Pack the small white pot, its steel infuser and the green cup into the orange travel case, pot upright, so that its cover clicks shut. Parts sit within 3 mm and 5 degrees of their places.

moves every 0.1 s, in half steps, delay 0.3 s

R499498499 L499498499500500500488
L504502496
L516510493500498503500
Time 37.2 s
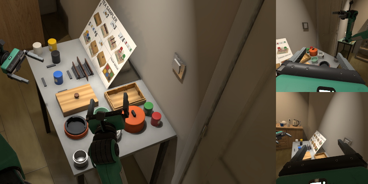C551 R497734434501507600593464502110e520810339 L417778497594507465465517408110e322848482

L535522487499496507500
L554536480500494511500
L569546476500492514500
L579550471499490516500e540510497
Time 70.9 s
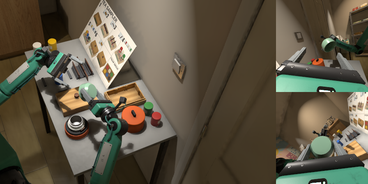C551 R470794486436501577564557552077e481846370 L455792507579495438445539426110e345842496

R477534483496496465500 L472492486510506535500
R479534485494494463500 L472492486509506537500
R479534485494494463500 L470492487509506537500
R480534483496496465500 L470492487509506537500
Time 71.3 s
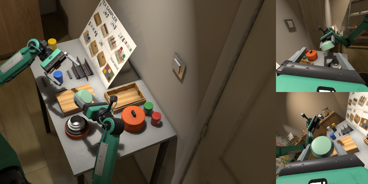C551 R464803483437522574575540552077e487844366 L449791504574520436432527431110e337832508

R480536483494496466500 L469492486510506535500
R482536485493494465500 L470490487510506535500
R484536485494494463500 L472490489509504534500
R487536487494496466500e511490500 L477492492506504525500
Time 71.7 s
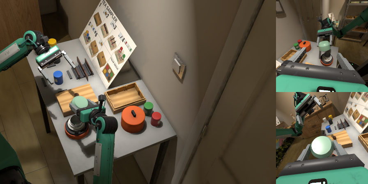C551 R460811480443542571582521554077e492840364 L442789502562544435424511436110e334819518

R489534489496496470500e506494500 L483494492506504517500
R490532490497496477500e504498496 L490496493503502508500
R494530492499498487500 L496496496500500503500
R497522494
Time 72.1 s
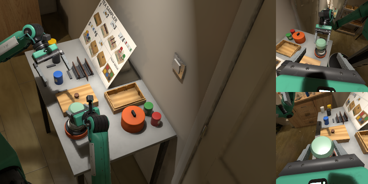C551 R458818478452556567583504556077e495838363 L438788501552556436422501438110e335811524

R499510496
hold
hold
hold
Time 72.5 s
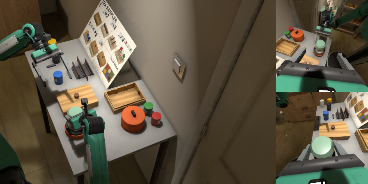C551 R457823477454559567582500557077e495839361 L437788501551557436422500438110e335810524

hold
hold
hold
L501498493
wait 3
R499506496 L500498497
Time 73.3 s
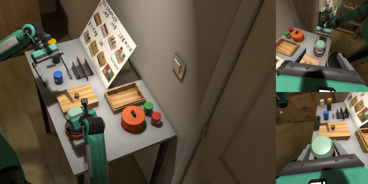C551 R457823477454559566582500557077e495839361 L438788500551557435422500438110e335811524

R499514493
R499520493
R500524497
R500524497
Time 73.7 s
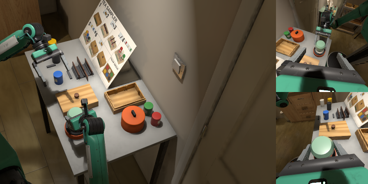C551 R457825476454559566582500557077e494839360 L438788500551557436422500438110e335811524

R500522497
R500520497
R501518499
R501516499
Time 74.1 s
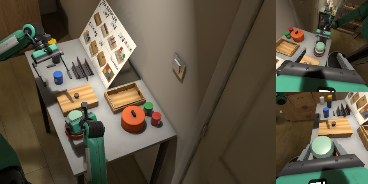C551 R456831476454559566582500557077e493841357 L438788500551557436422500438110e335811524

R500512497
hold
hold
hold
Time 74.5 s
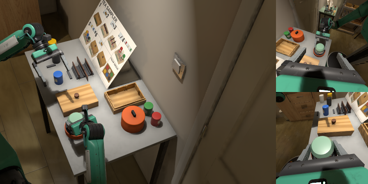C551 R457834476454559567582500557077e492842356 L438788500551557436422500438110e335811524

R499500499500500500531
hold
hold
hold
hold
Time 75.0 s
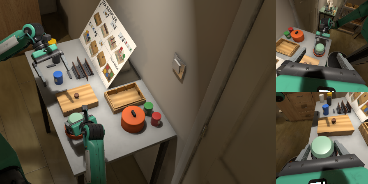C551 R457835476454559566582500557106e492842356 L438788500551557435422500438110e335811524

R500498497
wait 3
R500484497
R500466497
R499440499
R504422499e520480537
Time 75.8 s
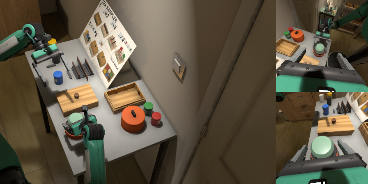C551 R457832476454559566582500557108e492841356 L438788500551557436422500438110e335811524

R530422501501502501500
R561436504503502503500
R588468505503502503500
R603496506
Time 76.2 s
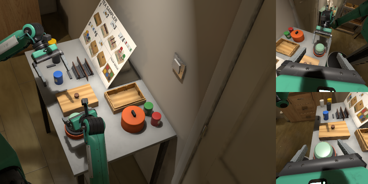C551 R459819476455559567583500556108e497837362 L438788500551557435422500438110e335811524

R608510508503502500500
R608512508504504501500
R608512508e513486499
R608512508501504501500e513484507
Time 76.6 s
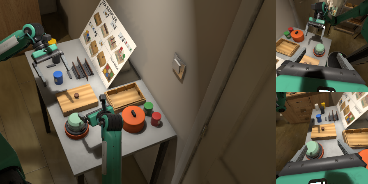C551 R481816479455557568583500555108e503831360 L438788500551557436422500438110e335811524

R609512509503504500500e516480510
R606510509503504500500e517478514
R598510507501504501500e516478518
R586508507e513478521
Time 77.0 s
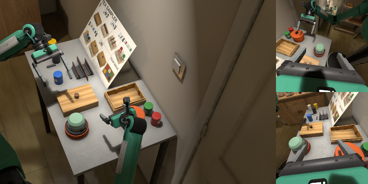C551 R505820481456555570585500553108e506828361 L438788500551557436422500438110e335810524

R564506504501502499500
R537502503501502499500
R517500500
hold
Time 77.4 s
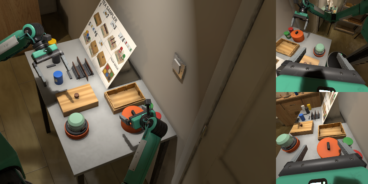C551 R524822483456554572585500552108e510823364 L438788500551557436422500438110e335810524

hold
hold
hold
R497504503500502500460
R496512510500502500460
